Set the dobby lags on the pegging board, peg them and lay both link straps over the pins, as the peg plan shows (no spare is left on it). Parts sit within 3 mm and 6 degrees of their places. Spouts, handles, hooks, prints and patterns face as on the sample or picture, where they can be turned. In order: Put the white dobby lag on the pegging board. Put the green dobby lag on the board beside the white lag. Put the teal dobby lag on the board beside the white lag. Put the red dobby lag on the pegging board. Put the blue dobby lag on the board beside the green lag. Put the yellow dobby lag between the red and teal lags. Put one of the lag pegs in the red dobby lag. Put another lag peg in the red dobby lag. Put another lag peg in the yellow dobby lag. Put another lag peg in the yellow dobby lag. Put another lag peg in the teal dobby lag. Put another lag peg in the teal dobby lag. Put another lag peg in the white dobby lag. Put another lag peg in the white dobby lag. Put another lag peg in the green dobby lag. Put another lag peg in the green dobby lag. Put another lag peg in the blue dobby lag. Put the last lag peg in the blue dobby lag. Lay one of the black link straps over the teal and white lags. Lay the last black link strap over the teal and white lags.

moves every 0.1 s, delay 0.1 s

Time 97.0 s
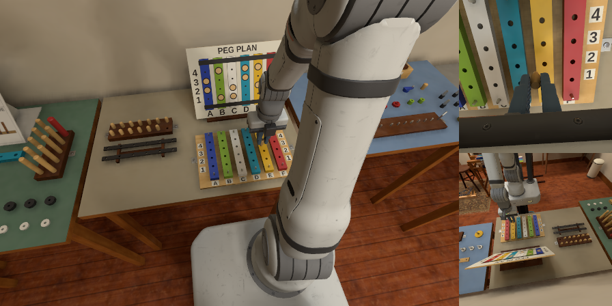C557 R533650358499600500599501516012e533516304

R533515490
R517516495
R506511499
R502504500500500499500
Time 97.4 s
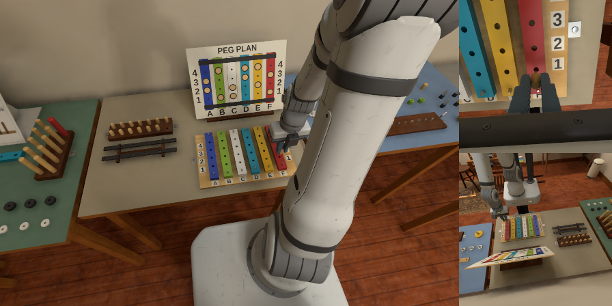C557 R545656354499600500599501516012e537517307

hold
hold
R498501500
R497502499501500500500
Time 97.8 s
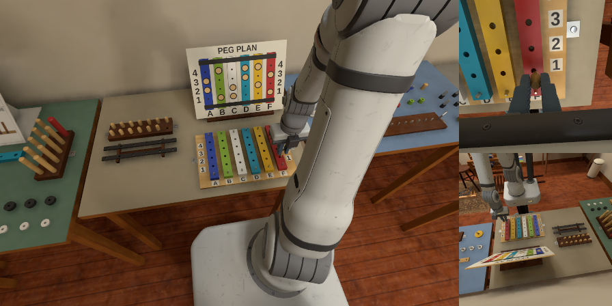C557 R545657354500600500599500516012e537518308

R498503499
R499504500
R500506500
R500508500
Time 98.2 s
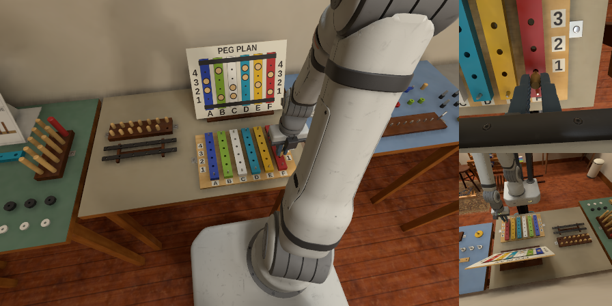C557 R544658354500600501599500516012e537518309

R500509500
R500510499
R500512499
R500513499
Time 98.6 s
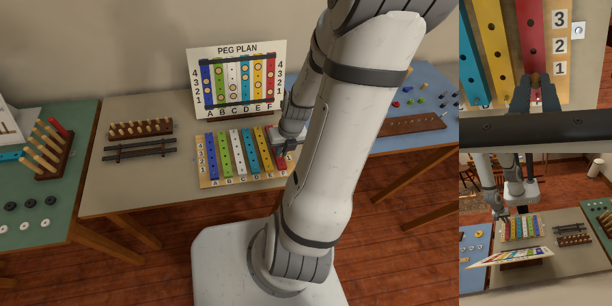C557 R544661354500600501599500516012e538519312

R500511499
hold
hold
R500504499
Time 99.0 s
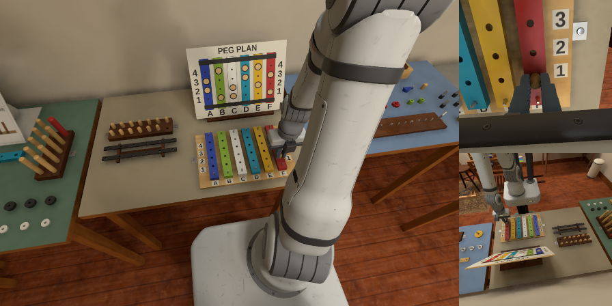C556 R544662354500600501599500516012e538520313

R500501499499500500510
R500500499499500500507
hold
hold
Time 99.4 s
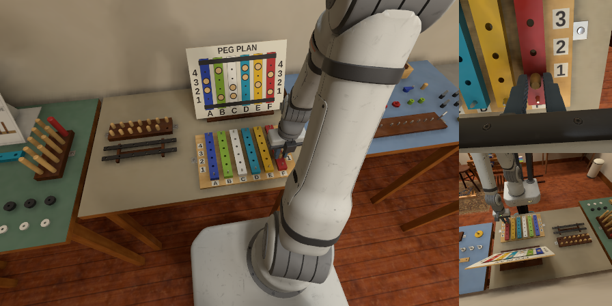C557 R544662354500600500599500516019e538520313

R500498500
R500490500
R496483501500500500504
R479482508
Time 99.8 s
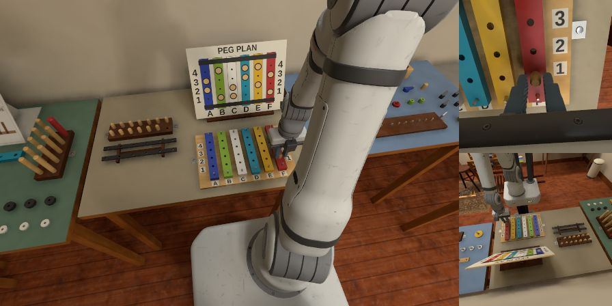C557 R544659354500600500599500516019e537518309

R460487517
R449493522
R447497522500500501500
R446499522
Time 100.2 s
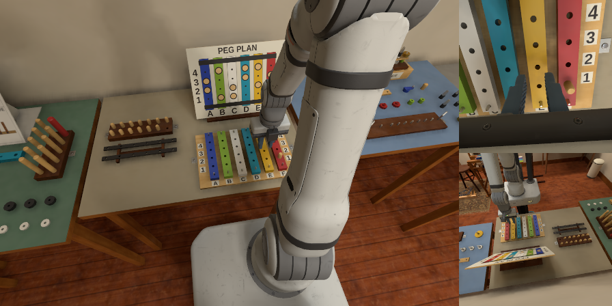C557 R525655362501600500599499516023e528518310

R446501522
R445501523
R446500523
R446500523
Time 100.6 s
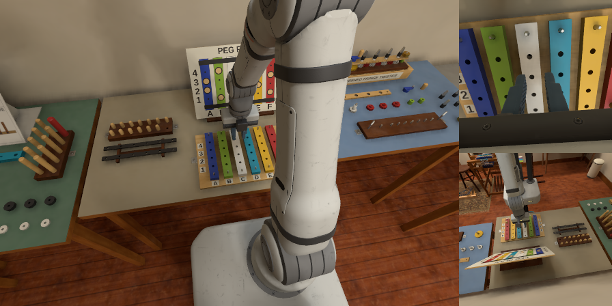C557 R503655371501600500599499516023e518522316

R446500522
R446500522
R446500522
R446500523499500501500
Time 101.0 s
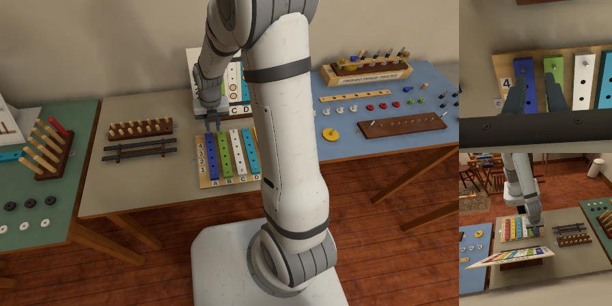C557 R481655381501600500599499516023e507528323

R446500523
R446500523
R447500522
R447501522
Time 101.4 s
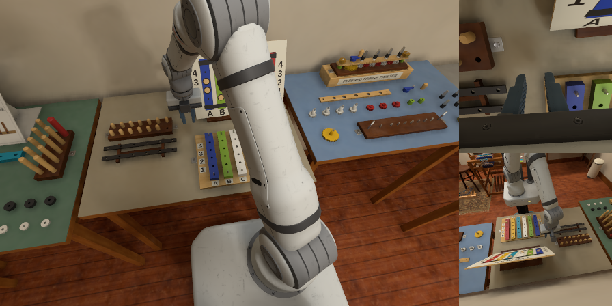C557 R458655391500600499599500516023e496537329

R449505521
R458514517
R469522513
R484522507
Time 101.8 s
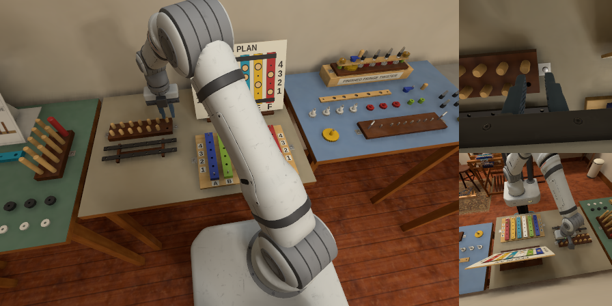C557 R441660398500600499599500516023e485549335

R495516502
R500507500
hold
R500500500
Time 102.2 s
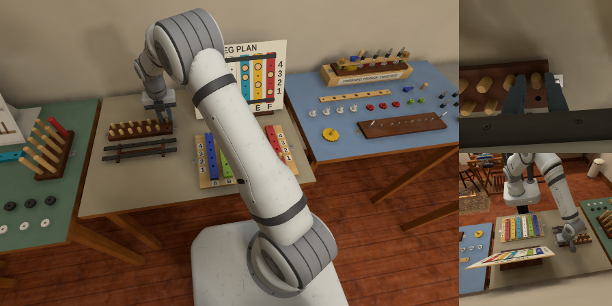C557 R439665399500600500599500516023e483552337

hold
hold
hold
R500500500500500500476
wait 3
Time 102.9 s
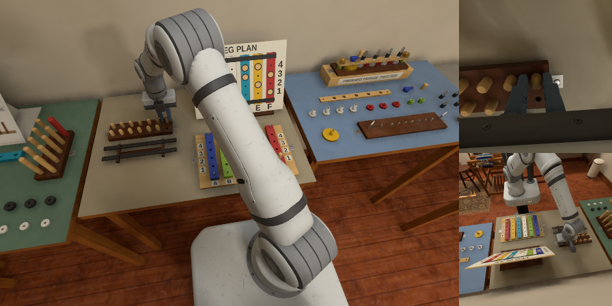C557 R439665399500600500599500516013e483552337

hold
hold
R500494500
R500485500
R508474498
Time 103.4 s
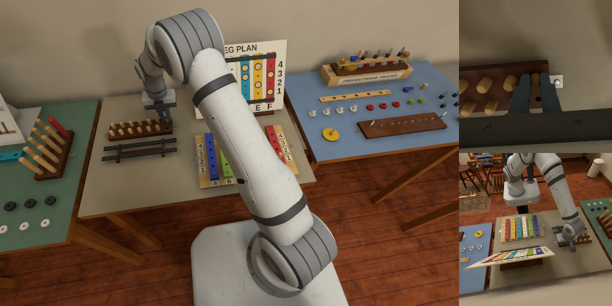C557 R439663399500600500599500516012e484551336

R520466494
R535468490
R548480488
R555492486
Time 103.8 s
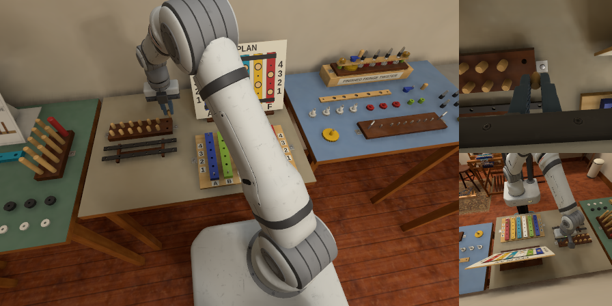C557 R449651396499600500599501516012e493539330

R557498485
R557500485500500499500
R557500485
R557500485
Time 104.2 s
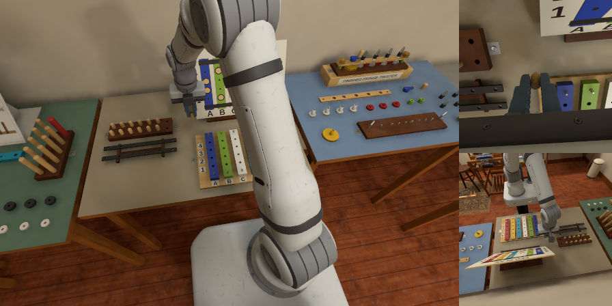C557 R473650390500600500599500516012e506530325

R557500485
R556500485
R556500485
R557500485
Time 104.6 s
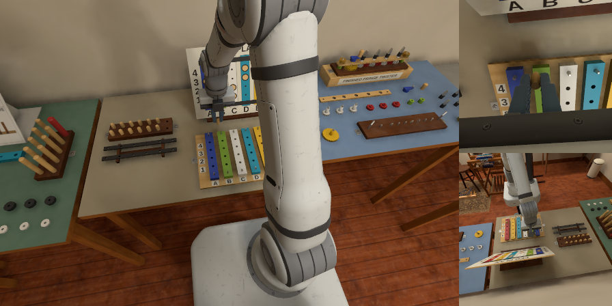C557 R496650383499600500599501516012e517524320

R557500486
R556500486
R556500485
R556502485500500499500
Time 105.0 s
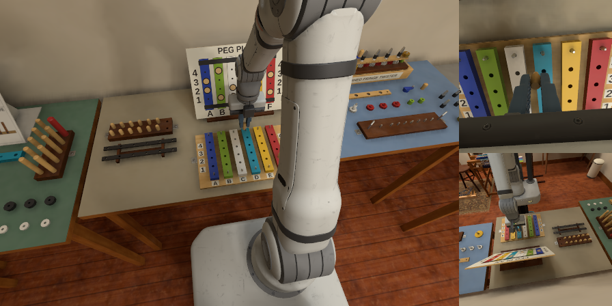C557 R520650377499600500599501516012e528521315

R555507486
R544513489
R528517493
R513515497
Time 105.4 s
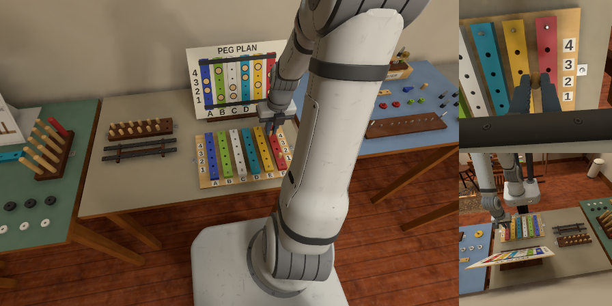C557 R540654371499600500599501516012e535521316

hold
hold
hold
hold
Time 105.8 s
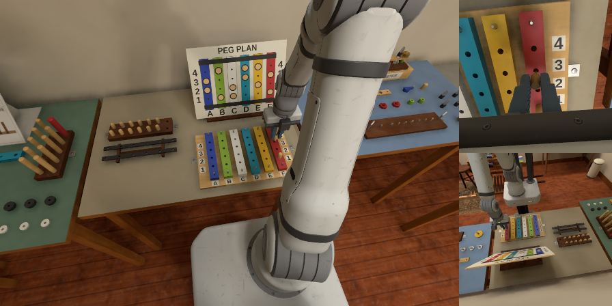C557 R542657371500600500599500516012e536522318

R500502501
R500504500
R500507500
R500509500
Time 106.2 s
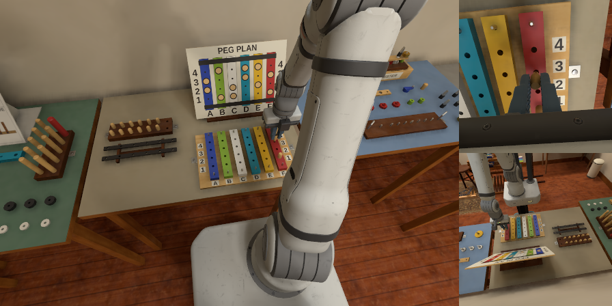C557 R542659371500600500599500516012e536523319

R500510500
R500510499
R500512499
R500513499
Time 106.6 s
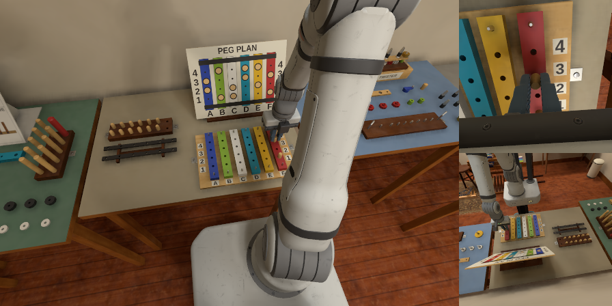C556 R542661371500600500599500516012e536524322

R500512499
hold
hold
R500504499
R500501499500500500510
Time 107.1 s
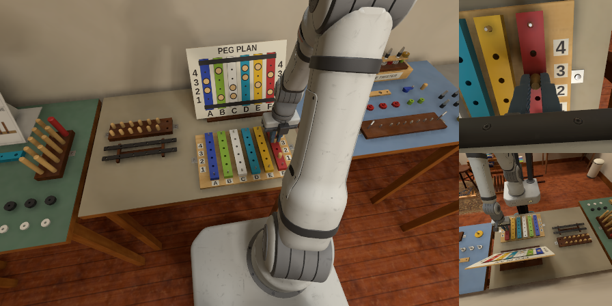C556 R542662371500600500599500516012e536524322

R500500499500500500507
hold
hold
R500498500
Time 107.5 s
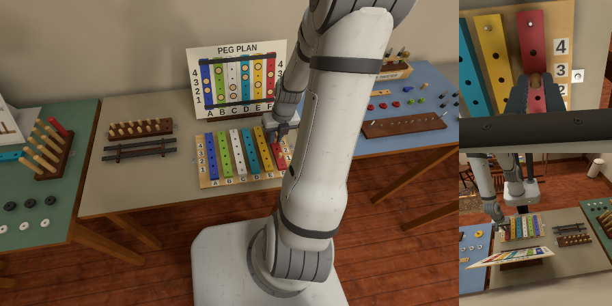C557 R542662371500600500599500516019e536524322

R500491500
R496483501500500500504
R479482503
R459486506
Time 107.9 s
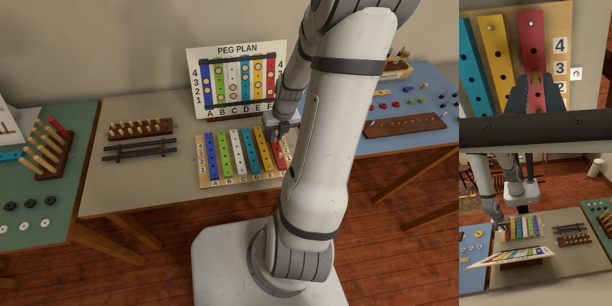C557 R540658371500600500599500516023e534522318

R447493508
R444497509
R444499508
R444500508
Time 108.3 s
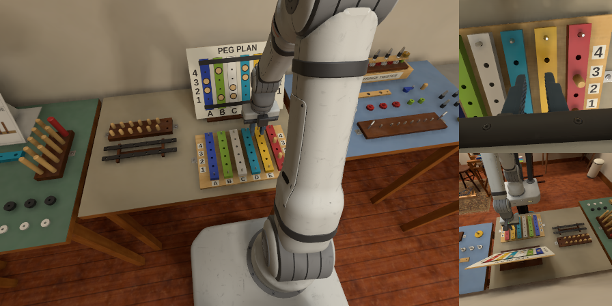C557 R519655374501600500599499516023e524522318

R444500509
R443500509
R443500509
R443500508
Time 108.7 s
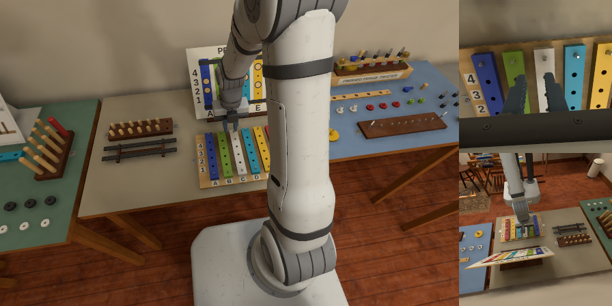C557 R496655378501600500599499516023e513526321

R444500508
R444500508
R444500509
R444500509
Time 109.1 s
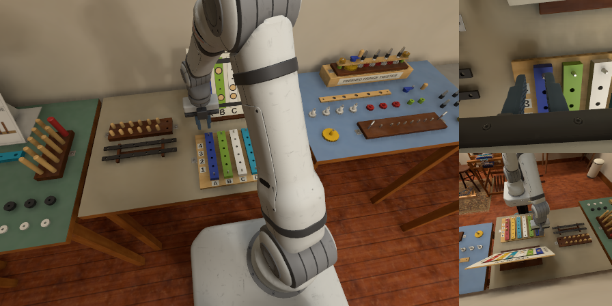C557 R472655382501600500599499516023e501531324

R444500508
R444500508499500501500
R444502509
R447505509500500501500
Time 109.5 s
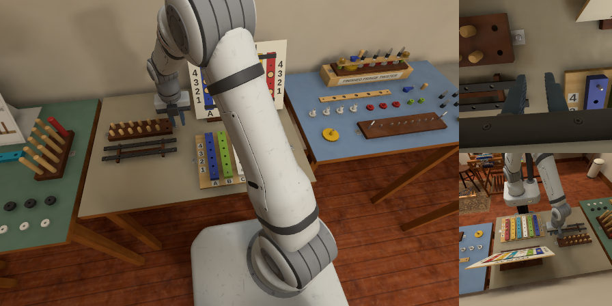C557 R449655386501600500599499516023e489539327

R457514506
R469522504
R484522503
R495516501
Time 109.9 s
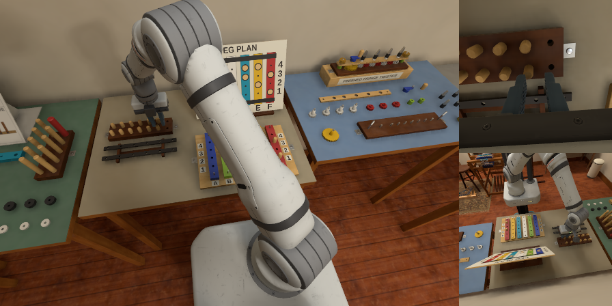C557 R433662388501600500599499516023e480548331

R501507500
R501502500
hold
hold
